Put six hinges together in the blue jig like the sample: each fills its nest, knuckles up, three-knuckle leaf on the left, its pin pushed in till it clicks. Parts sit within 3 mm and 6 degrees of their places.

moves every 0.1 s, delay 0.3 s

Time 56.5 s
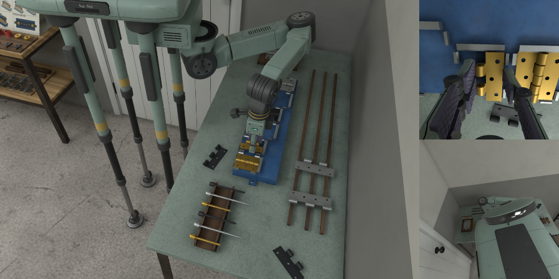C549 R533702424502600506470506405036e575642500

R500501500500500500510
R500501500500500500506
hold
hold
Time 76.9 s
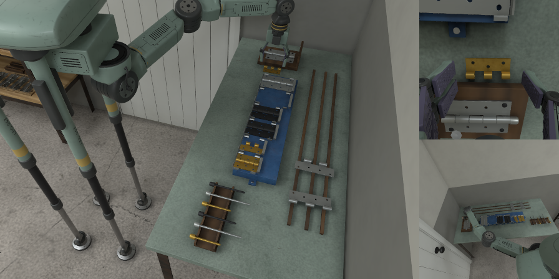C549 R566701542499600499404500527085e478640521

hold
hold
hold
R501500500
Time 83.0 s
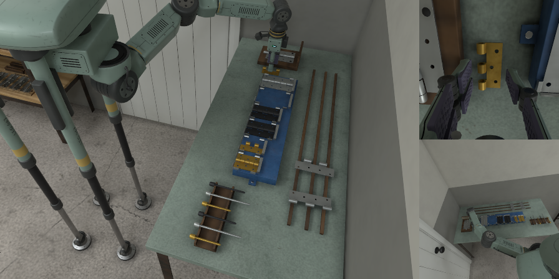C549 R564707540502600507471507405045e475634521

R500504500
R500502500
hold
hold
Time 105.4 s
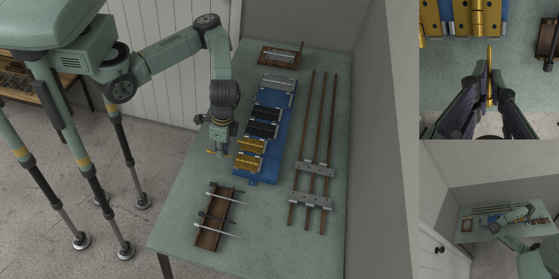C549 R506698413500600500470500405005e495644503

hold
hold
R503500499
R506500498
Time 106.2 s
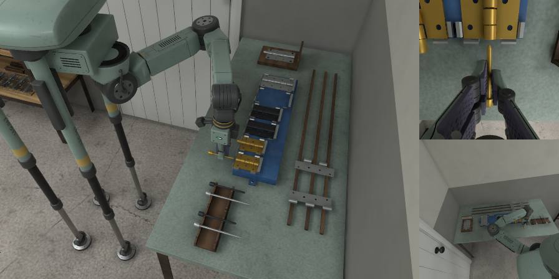C549 R507704415500600500470500405005e495647504

R506500498
hold
hold
hold
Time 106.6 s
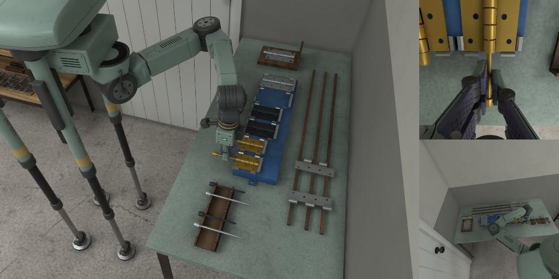C549 R511704414500600500470500405005e496647503

hold
R500500500499500500514
hold
hold
hold
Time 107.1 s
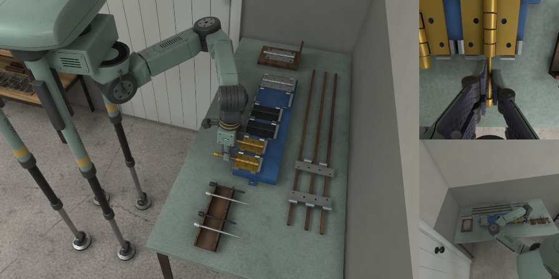C549 R511704414500600500470500405005e496647502

R498500501
R487500504
R474500508
R465502511
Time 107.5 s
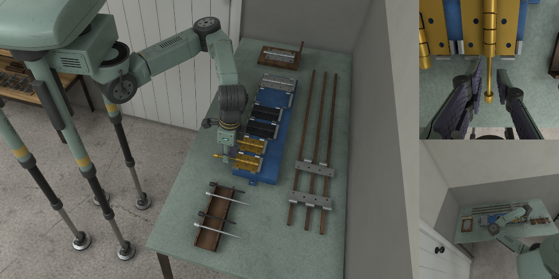C549 R511704414500600499470499405020e496648503

R463505512
R471507508
R482507503
R491505496
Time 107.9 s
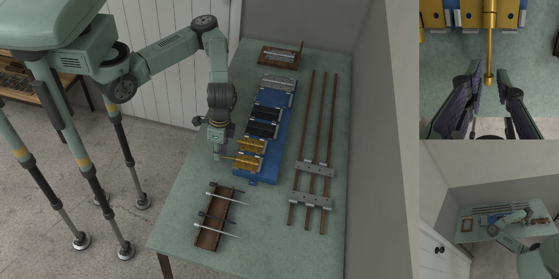C549 R500705417500600499470499405020e492647508

R495502491
R500500490
R506499493
R511496495
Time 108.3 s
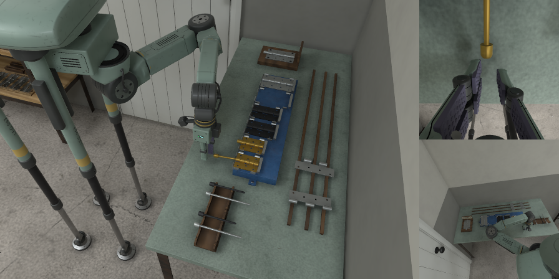C549 R493707418500600499470499405020e492648509

R514494495
R521494493500500499500
R523497493
R523498493
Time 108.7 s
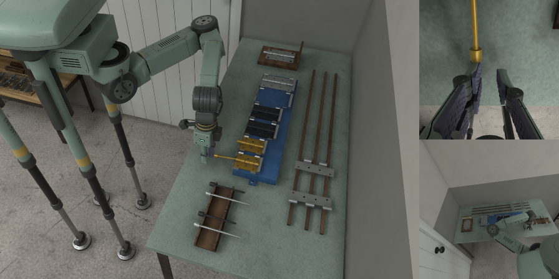C549 R494706415499600500470500405020e494647506

R524498493
R521498494
R516497495
R512498496
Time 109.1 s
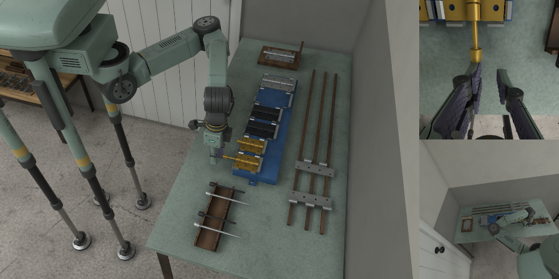C549 R502705412499600500470500405020e496647502

R509498498
R507499499
hold
hold
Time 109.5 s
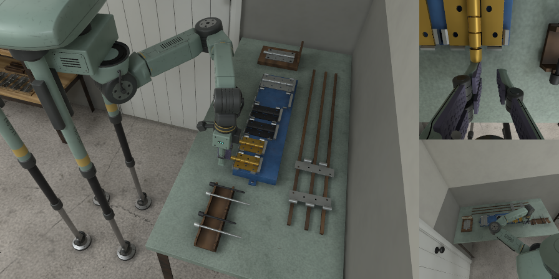C549 R508704410499600500470500405020e498647500

R501497500
R497494501
R496492502
R497490499
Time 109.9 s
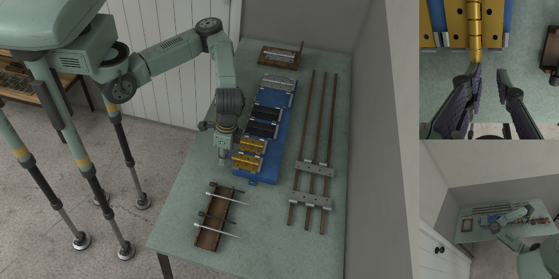C549 R508704410499600500470500405020e498647500

R497486486
R496484472
R494488460
R493495455
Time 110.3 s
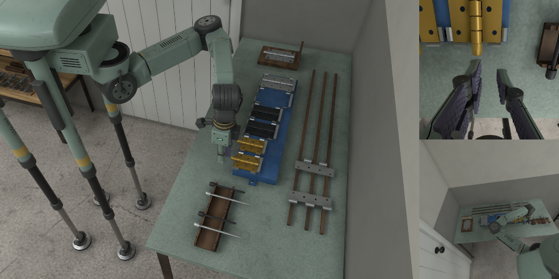C549 R507699409500600500470500405020e498644499

R493499454
R493500453
R493500454
R493500454
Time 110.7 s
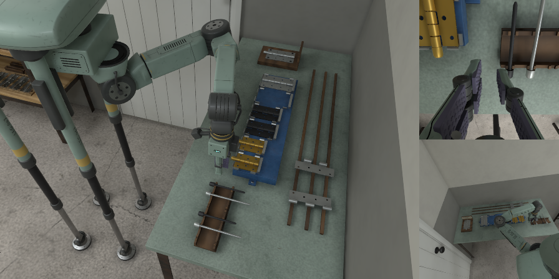C549 R504696393500600500470500405020e504641486

R493501453
R493503455
R495507465
R497508478
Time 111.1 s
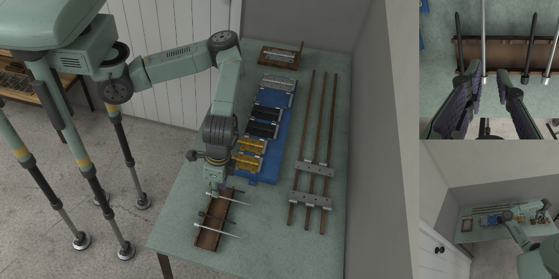C549 R501696373500600500470500405020e509639466

R499506491
hold
R500500500
hold
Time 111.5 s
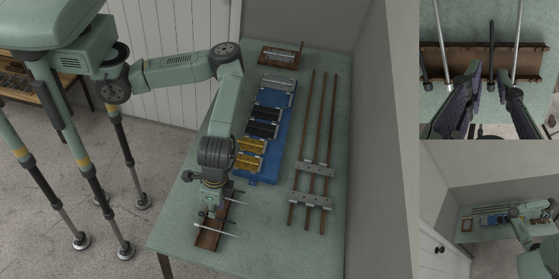C549 R499699360500600500470500405020e510640450

R500501500
R500507500
R500513500
R500515500
R500515500
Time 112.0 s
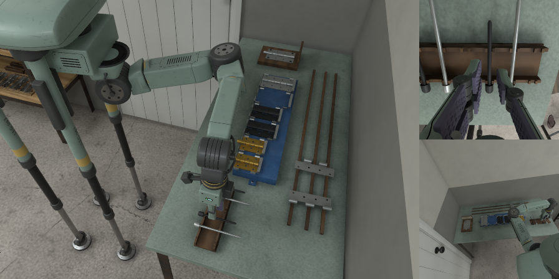C549 R499699360500600500470500405020e510641450

R500512500
R500507500
R500503500
hold
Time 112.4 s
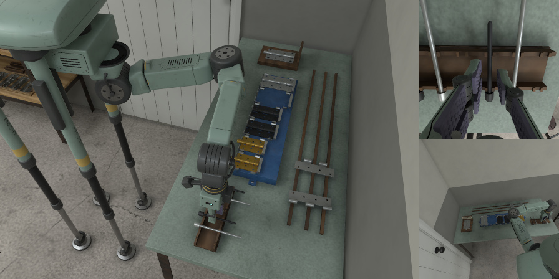C549 R499705360500600500470500405020e510643450

hold
R500500500500501500480
hold
R500500500500500500500
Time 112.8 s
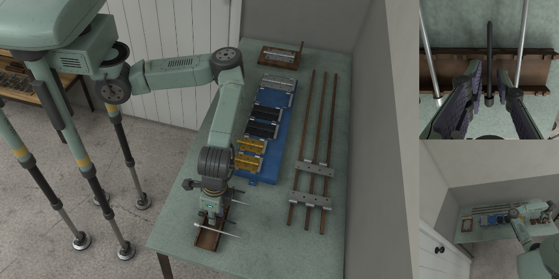C549 R499707360500600500470500405020e510644450

hold
hold
hold
hold
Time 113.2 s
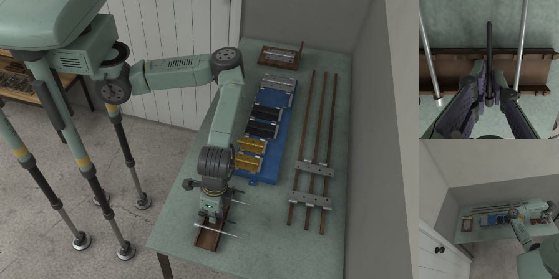C549 R499707360500600500469500405006e510644450

hold
hold
hold
R500489500
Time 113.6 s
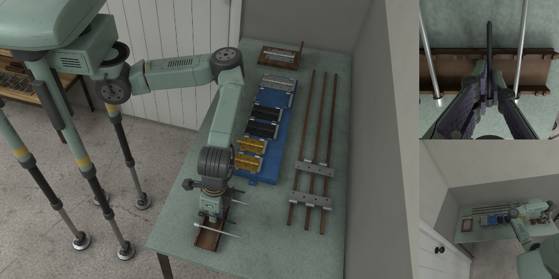C549 R499707360500600500469500405005e510644450

R500479503
R502474515
R504478530
R506485543
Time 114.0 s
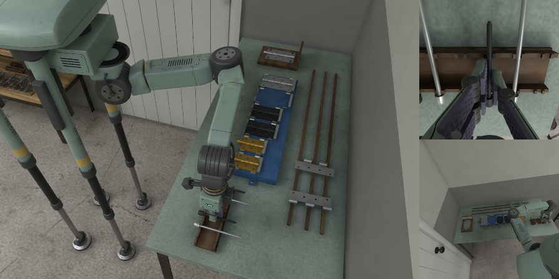C549 R499704360500600500469500405005e510644450

R506494549
R507498553
R507500554
R507500553
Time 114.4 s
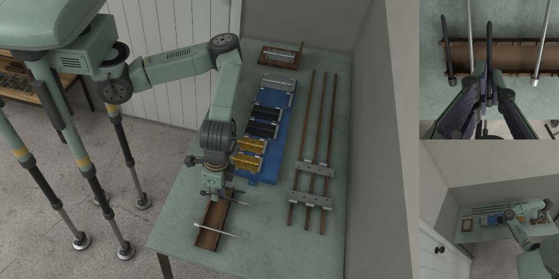C549 R501696374501600499469499405005e509639462

R507500552
R507500552
R507501553
R507500552
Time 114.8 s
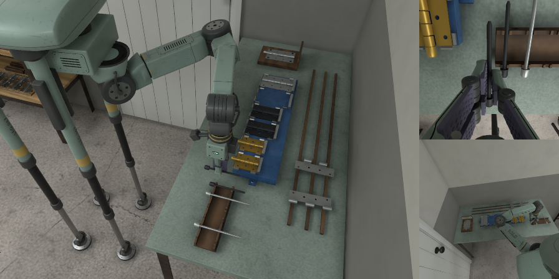C549 R504696396500600499469499405005e504640485

R507500553
R507500553
R507500553
R507500552
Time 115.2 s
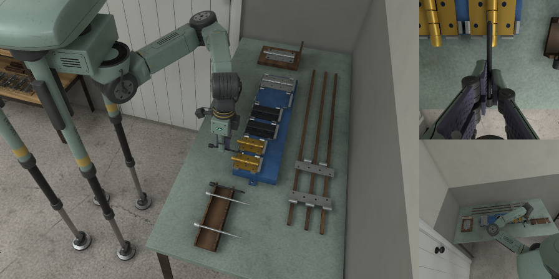C549 R507696419500600499469499405005e493643506

R507502553
R507507548
R506513540e468499520
R504518525e479494511
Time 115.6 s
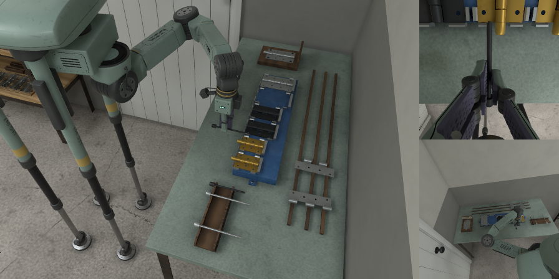C549 R510696441500600499469499405005e478648523

R501518509
R500512500
R500504499
hold
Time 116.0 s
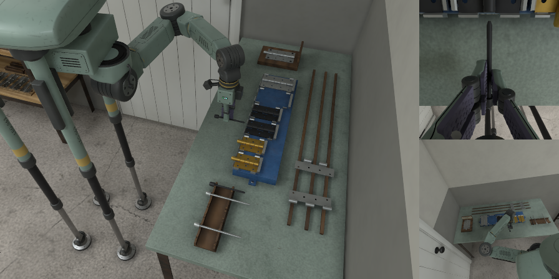C549 R512703455500600500469500405005e464650532

hold
R502500499
R505499498
R507499497
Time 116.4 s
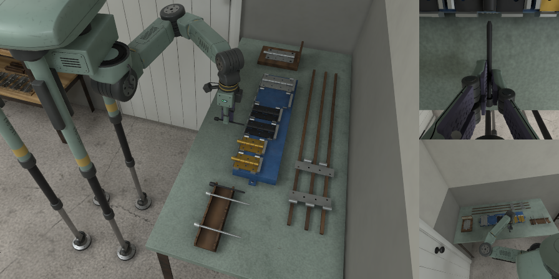C549 R512704455500600500469500405005e465650532

R508500497
R510500497
R513500496
R518500494
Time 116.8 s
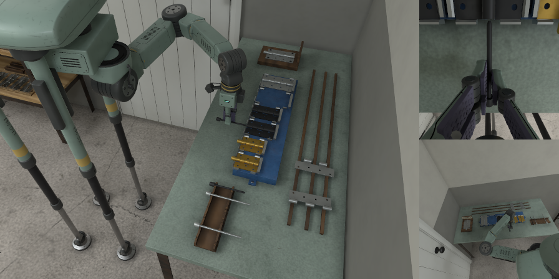C549 R515704454500600500469500405005e467650531

R521500493
R514500496
hold
R500499500
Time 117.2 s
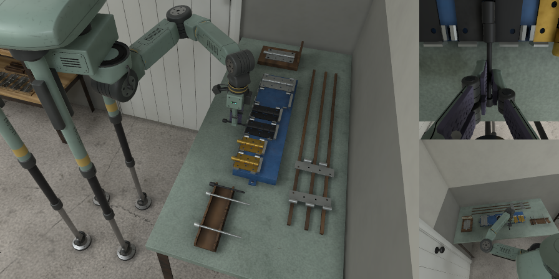C549 R521704452500600500469500405005e471650528

hold
hold
hold
hold
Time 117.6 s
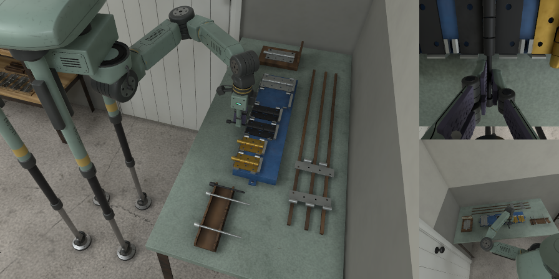C549 R523704452500600500469500405005e473650527

hold
R500499501
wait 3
R500500500500500500514
hold
hold
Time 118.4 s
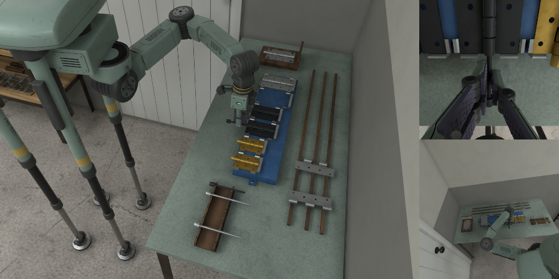C549 R523703452500600500469500405005e473650527

hold
hold
hold
R493500502
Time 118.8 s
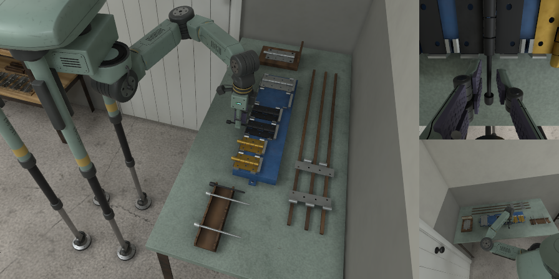C549 R523703452500600500469500405020e473650527

R481500506
R469500510
R461501512
R465502510
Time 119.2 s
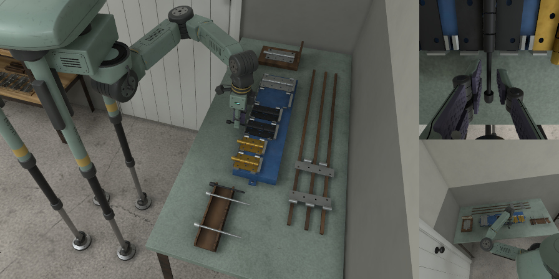C549 R520703453500600500469500405020e470650529

R476502506
R486501499
R493501492
R498500490
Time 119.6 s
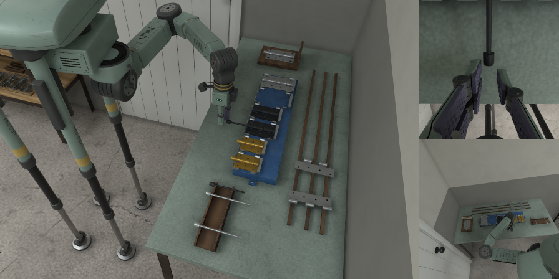C549 R507704457501600500469500405020e461650534

R503500492
R508500495
R513500495
R517499495
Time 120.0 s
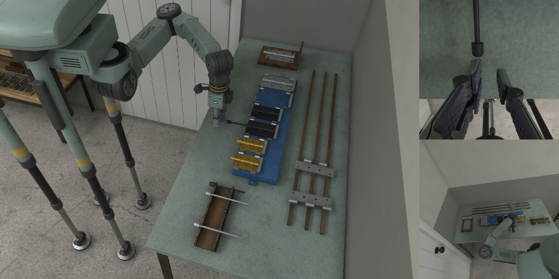C549 R505704454500600500469500405020e462650533

R522498493
R525498492
R526499492
R523499493
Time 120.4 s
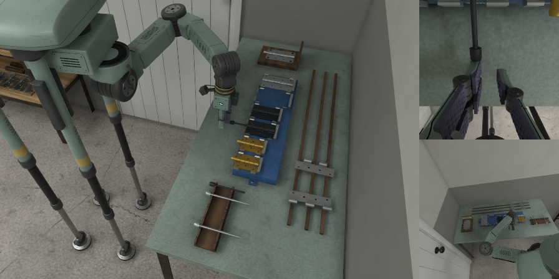C549 R510704452499600500469500405020e467649530

R519498494
R515498496
R511498497
R508498498
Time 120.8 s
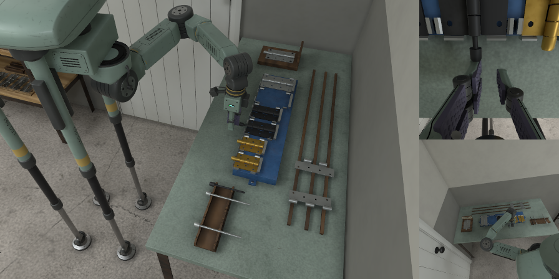C549 R518704449498600500470500405020e472649527

hold
hold
hold
R500497500
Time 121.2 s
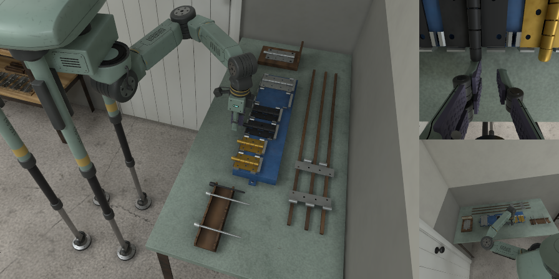C549 R520703449498600500470500405020e475649526

R496495501
R496494501
R497492499
R497487486
R495484471
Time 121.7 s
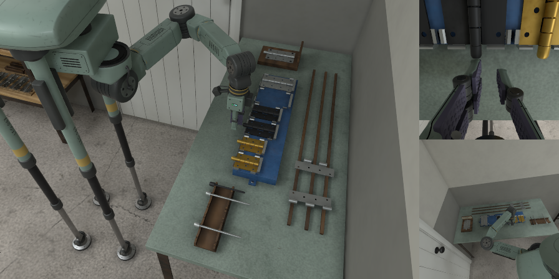C549 R519701449500600500469500405020e473648526

R493488459
R492494454
R491499451
R491500451
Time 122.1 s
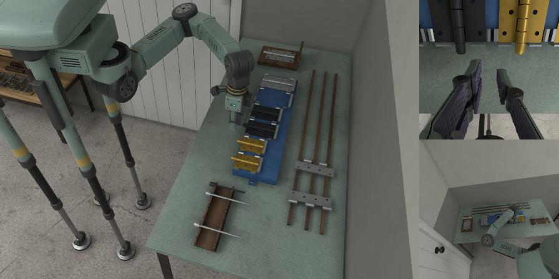C549 R518696441500600500469500405020e477645523

R491500451
R491500452
R491500452
R491500451
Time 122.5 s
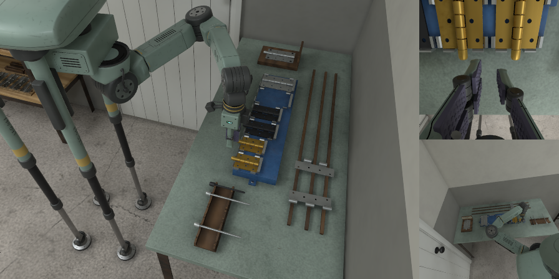C549 R513696418500600500469500405020e493640505

R491501451
R492503453
R494506465
R495508477
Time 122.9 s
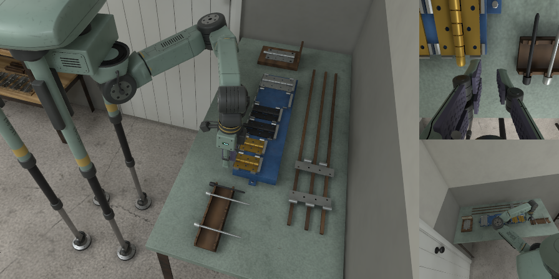C549 R509696397500600500469500405020e503638487

R498506490
hold
hold
hold
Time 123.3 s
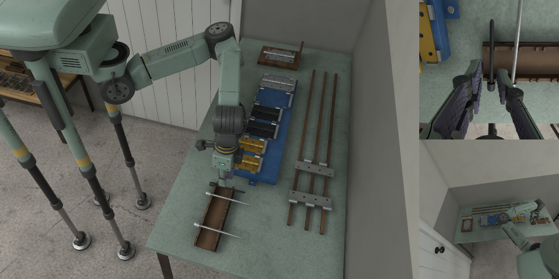C549 R507698386500600500469500405020e506638477

R500507500
R501514500
R500517500
R500515500
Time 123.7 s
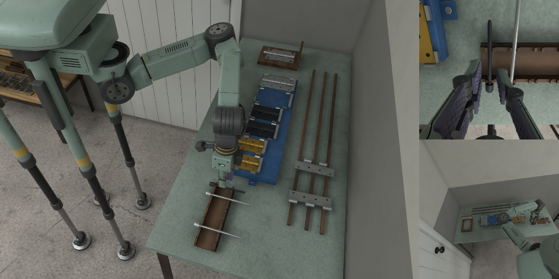C549 R507699386500600500469500405020e506639477

R500511500
R500507500
hold
hold
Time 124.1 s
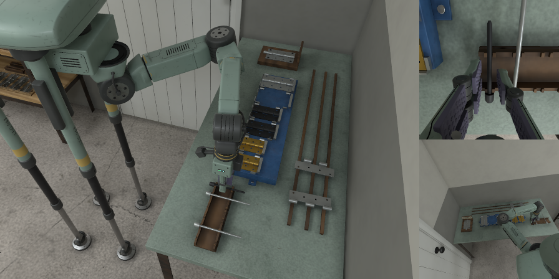C549 R507706386500600500469500405020e507642477

R500500500500500500480
hold
hold
hold
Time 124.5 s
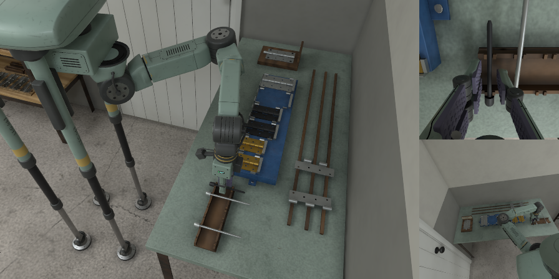C549 R507706386500600500469500405020e507643477

hold
hold
hold
hold
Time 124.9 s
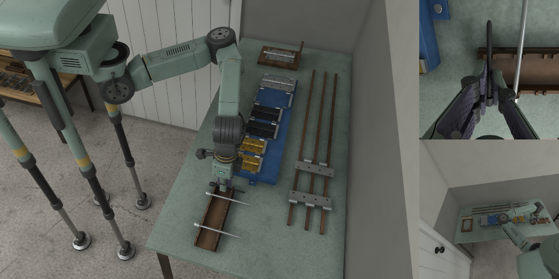C549 R507707386500600500469500405005e507643476

hold
hold
R500489500
R501479503
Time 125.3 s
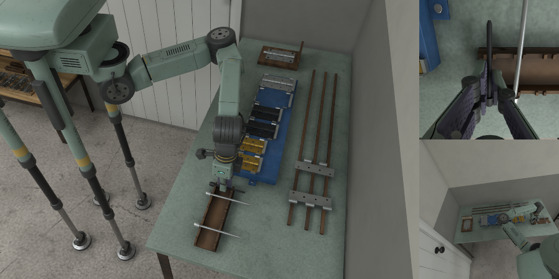C549 R507707386500600500469500405005e507643476

R502475515
R503477528
R504486540
R506493548
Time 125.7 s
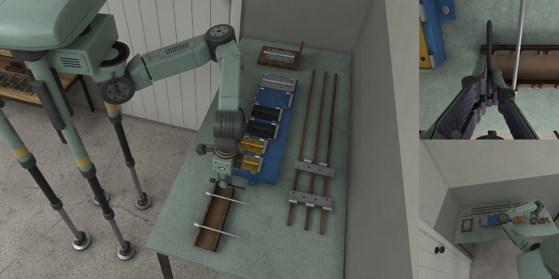C549 R508700388500600500469500405005e506639479

R506499549
R506500550
R506500550
R506500550
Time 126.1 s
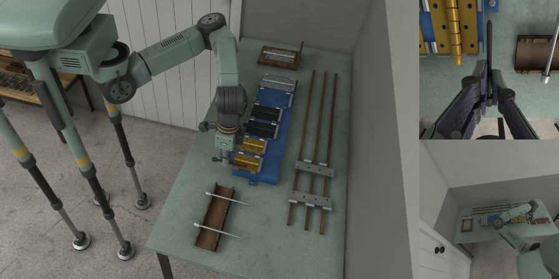C549 R510696407500600499469499405005e498639497

R506500550
R506500550
R506500550
R506500551
